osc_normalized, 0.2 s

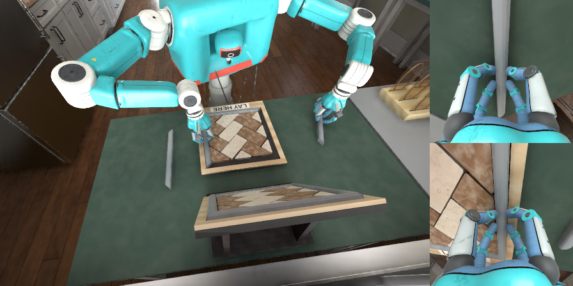R 334 -244 36, 7 13 -99, -91 -41 -11, 23, tips 0 -17 122, 19 0 123, 0 20 123, -19 0 123. L 467 231 19, -9 -10 -99, 4 -99 10, 25, tips 0 18 122, 20 0 123, 0 -20 123, -19 0 122. Base. Camera 780 -395 629, -54 23 -81, 46 89 -5

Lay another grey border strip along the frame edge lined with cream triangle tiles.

[0.000, 0.000, 0.000, 0.000, 0.000, 0.000, 0.87, 0.000, -0.062, 0.023, 0.081, 0.000, 0.037, 0.000, 0.081, 0.037, -0.087, 0.000, 0.037, 0.000, 0.000, 0.000, 0.000, 0.000, 0.000, 0.84, 0.000, 0.000, 0.000, 0.000, 0.000, 0.000, 0.000, 0.000, 0.000, 0.000, 0.000, 0.000, 0.000, 0.000, 0.000]
